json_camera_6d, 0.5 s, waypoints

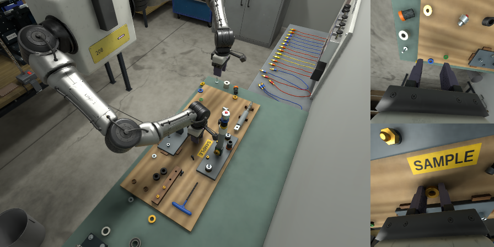R 56 65 1037, 1 63 77, -52 66 -54, 29. L 172 -263 1100, 1 64 77, -52 66 -54, 40. Base. Camera 865, -1 -64 -77
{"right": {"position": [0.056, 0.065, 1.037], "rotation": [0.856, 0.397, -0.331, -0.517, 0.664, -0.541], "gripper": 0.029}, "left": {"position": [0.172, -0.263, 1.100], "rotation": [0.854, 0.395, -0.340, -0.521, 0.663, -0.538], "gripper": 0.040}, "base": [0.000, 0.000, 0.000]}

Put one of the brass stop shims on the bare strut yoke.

{"right": {"position": [0.053, 0.048, 1.029], "rotation": [0.856, 0.397, -0.331, -0.517, 0.664, -0.541], "gripper": 0.017}, "left": {"position": [0.172, -0.263, 1.099], "rotation": [0.854, 0.395, -0.340, -0.521, 0.663, -0.538], "gripper": 0.040}, "base": [0.000, 0.000, 0.000]}
